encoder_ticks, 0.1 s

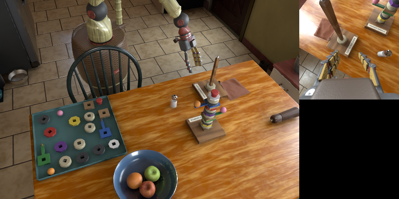R joints -25 11 34 92 -19 18 31, 643 261 166, 43 9 -90, 19 -98 -1, 70. Torso joints 163. Base. Camera 1381 -678 1130, -53 43 -73, 63 78 1
1760,2174,2432,3097,1835,2255,2400,70,163,0,0,2048

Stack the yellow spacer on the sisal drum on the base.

1804,2122,2406,3156,1919,2272,2273,70,163,0,0,2048
